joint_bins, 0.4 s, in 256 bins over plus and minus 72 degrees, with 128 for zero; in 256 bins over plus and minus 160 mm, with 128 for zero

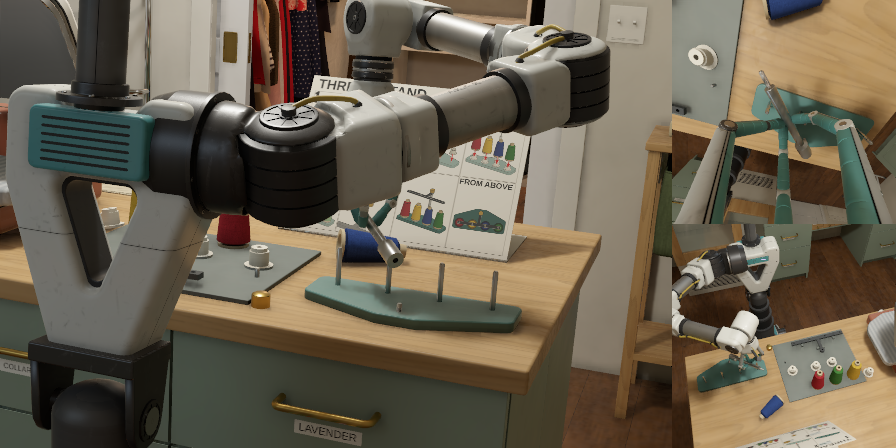R joints 111 43 -96 95 -74 100 -25, 501 -153 1018, -10 -3 -99, -21 -98 6, 4, tips 0 -4 196, 15 10 199, -4 1 199. Torso joints 297. Base. Camera -1018 -604 1414, 92 30 -25, 32 -94 6

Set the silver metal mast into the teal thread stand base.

130 134 132 133 130 126 124 68 128 128 128 128 128 128 128 128 128 128 128 128 128
